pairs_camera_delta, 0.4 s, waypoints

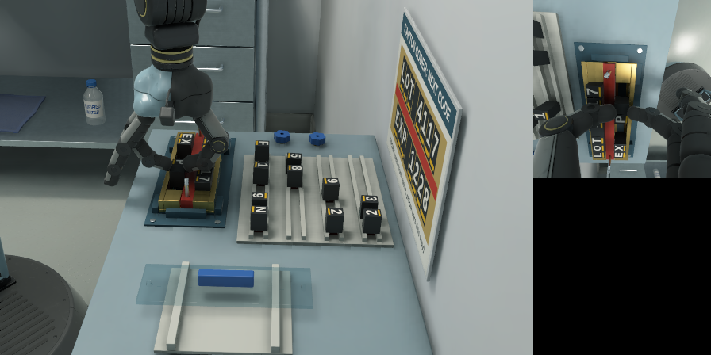R -140 -16 1039, -3 84 54, -100 -4 1, 16, tips 0 -21 158, 30 97 176, 0 18 160, -30 97 176. Base. Camera 572, 2 -85 -52

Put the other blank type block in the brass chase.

position x=+0 y=-5 z=+9 rotation rx=+0.0 ry=-0.1 rz=+0.0 grip=-14 thumb thumb_x=+0 thumb_y=+4 thumb_z=-2 index index_x=+0 index_y=+0 index_z=+0 middle middle_x=+0 middle_y=-7 middle_z=-4 ring ring_x=+0 ring_y=+0 ring_z=+0 | base forward=+0 left=+0 turn_left=+0.0
